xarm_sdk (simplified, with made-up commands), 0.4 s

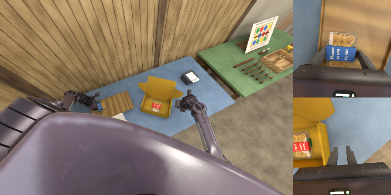R 510 -91 124, 21 3 -98, 11 -99 0, 22. L 303 556 21, 16 -13 -98, -62 -78 0, 86. Base. Camera 115 28 877, 44 18 -88, 38 -93 0
right.set_servo_cartesian([510.0, -91.0, 124.2, -179.9, -12.2, 6.5])
right.set_gripper_position(171)
left.set_servo_cartesian([303.1, 556.4, 20.9, 179.8, -12.1, -38.6])
left.set_gripper_position(667)
base.move(0.0, 0.0, 0.0)

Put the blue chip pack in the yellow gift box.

right.set_servo_cartesian([510.3, -91.0, 124.0, -179.9, -12.2, 6.5])
left.set_servo_cartesian([303.4, 556.0, 20.6, 179.7, -12.1, -38.6])
left.set_gripper_position(552)
base.move(0.1, -0.1, 0.0)
